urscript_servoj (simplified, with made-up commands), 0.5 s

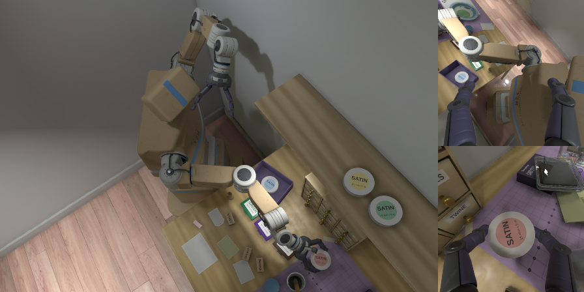R joints 91 -3 85 66 49 -31 -21, 627 -574 57, 67 -31 -68, -44 -90 -2, 70, tips 0 -46 146, 0 40 146. L joints 155 8 -98 74 -8 74 -114, 236 -86 464, -30 -64 -71, -94 6 34, 126, tips 0 75 146, 0 -74 147. Torso joints 325. Camera 446 -732 1518, -16 42 -89, 99 3 -16
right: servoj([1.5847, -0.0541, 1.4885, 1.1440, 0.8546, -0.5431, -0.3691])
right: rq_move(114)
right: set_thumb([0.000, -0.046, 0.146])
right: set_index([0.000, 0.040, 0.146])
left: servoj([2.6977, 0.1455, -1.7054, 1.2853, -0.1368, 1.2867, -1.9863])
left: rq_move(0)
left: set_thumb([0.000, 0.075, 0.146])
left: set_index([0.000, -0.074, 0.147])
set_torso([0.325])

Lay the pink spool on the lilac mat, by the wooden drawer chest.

right: servoj([1.5386, 0.0432, 1.5603, 0.9230, 0.7294, -0.4843, -0.2386])
right: rq_move(144)
right: set_thumb([0.000, -0.042, 0.146])
right: set_index([0.000, 0.036, 0.146])
left: servoj([2.6976, 0.1475, -1.7053, 1.2881, -0.1367, 1.2859, -1.9865])
